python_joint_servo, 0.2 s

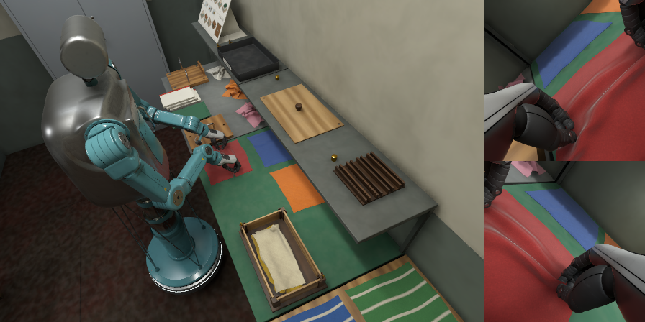R joints 15 3 -52 81 -19 -64 58, 403 -12 14, -1 0 -100, 100 0 -1, 0, tips 17 54 118, 20 65 124, 4 63 124. L joints 8 25 -41 96 -5 -57 49, 404 168 15, -1 0 -100, -100 0 1, 5, tips 15 -42 124, 21 -59 125, 4 -65 125. Torso joints 429. Base. Camera 244 -928 1064, 16 66 -73, 93 -36 -12
right.servo_j([0.261, 0.058, -0.903, 1.413, -0.331, -1.117, 1.014])
right.gripper.move(0.000)
right.move_thumb(0.017, 0.054, 0.118)
right.move_index(0.020, 0.065, 0.124)
right.move_middle(0.004, 0.063, 0.124)
left.servo_j([0.140, 0.434, -0.720, 1.669, -0.084, -0.987, 0.861])
left.gripper.move(0.005)
left.move_thumb(0.015, -0.042, 0.124)
left.move_index(0.021, -0.059, 0.125)
left.move_middle(0.004, -0.065, 0.125)
torso.move(0.429)
base.move(0.000, 0.000, 0.000)

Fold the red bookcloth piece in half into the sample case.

right.servo_j([0.262, 0.058, -0.903, 1.409, -0.329, -1.117, 1.014])
right.move_thumb(0.018, 0.063, 0.113)
right.move_index(0.020, 0.054, 0.120)
right.move_middle(0.005, 0.057, 0.122)
left.servo_j([0.141, 0.432, -0.721, 1.661, -0.082, -0.984, 0.861])
left.gripper.move(0.000)
left.move_thumb(0.015, -0.046, 0.125)
left.move_index(0.021, -0.055, 0.125)
left.move_middle(0.004, -0.060, 0.125)
